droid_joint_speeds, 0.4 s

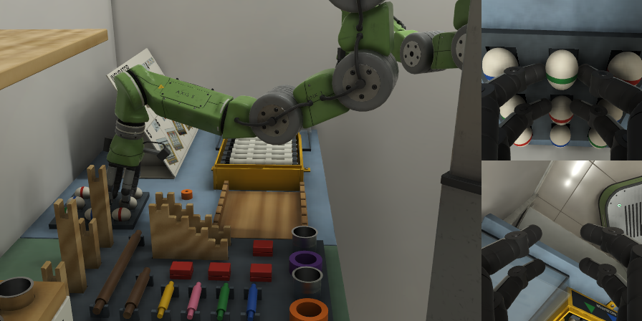R joints 20 -24 91 48 116 153 -70, 450 -331 988, 0 0 -100, -97 24 0, 34, tips 18 -25 147, 18 25 147, -18 25 147, -18 -25 146. L joints 25 -6 57 52 32 -110 -37, 524 419 873, 16 15 -98, -68 73 0, 25, tips 19 20 146, 18 -21 146, -18 -17 145, -18 16 145. Torso joints 748. Base. Camera -457 1001 1363, 67 -65 -34, -70 -71 -2

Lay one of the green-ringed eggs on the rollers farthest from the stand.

[0.00, 0.00, 0.00, 0.00, 0.00, 0.00, 0.00, 0.73, 0.000, 0.000, 0.000, 0.000, 0.000, 0.000, 0.000, 0.000, 0.000, 0.000, 0.000, 0.000, -0.02, -0.05, 0.17, 0.02, 0.10, -0.20, 0.11, 0.92, 0.000, -0.008, -0.002, 0.000, 0.010, -0.002, 0.000, 0.007, -0.004, 0.000, -0.007, -0.004, 0.000, 0.000, 0.000, 0.000]
